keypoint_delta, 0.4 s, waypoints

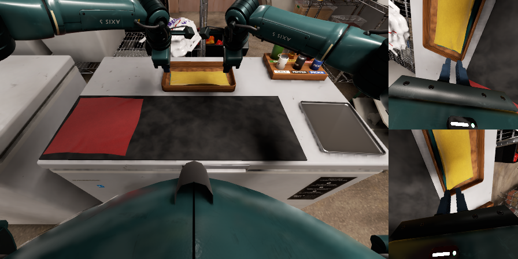R 113 330 539, 1 90 43, 0 -43 90, 14. L -98 329 540, -1 90 43, 1 43 -90, 14. Base. Head 0 52. Camera 1287, 0 79 61, 100 0 0

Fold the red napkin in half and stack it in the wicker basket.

R500500500 L500500500 B500545500 E500500
